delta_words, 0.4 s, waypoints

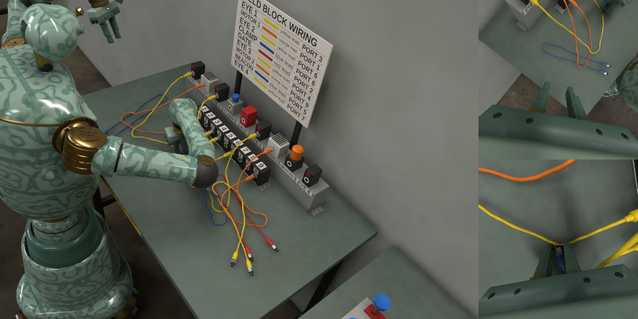R -91 1071 1064, -3 100 7, 90 0 43, 21. L -375 822 1385, 31 94 -14, -44 1 -90, 32. Base. Camera 1937, 8 71 70, 99 -12 0

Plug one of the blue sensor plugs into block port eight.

R left 1 near 4 tipnear 2 ccw 4 close 21 L right 1 B500500500
